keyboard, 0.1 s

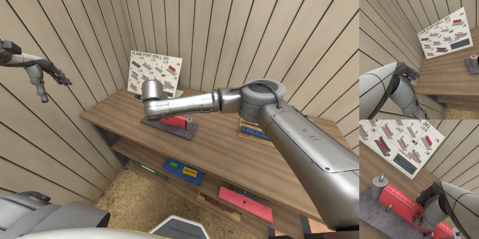R -64 439 490, 2 100 -1, 43 0 90, 18, tips 16 33 134, 26 67 135, 7 67 136, -12 46 60. L -457 232 400, 0 100 0, 12 0 -99, 104, tips 9 10 133, 25 -112 135, 6 -113 135, -11 -113 131. Base. Camera 516, 0 69 72, 100 0 0

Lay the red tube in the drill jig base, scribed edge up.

R> x13 thumb -1 -10 3 index 1 4 1 middle 0 5 2
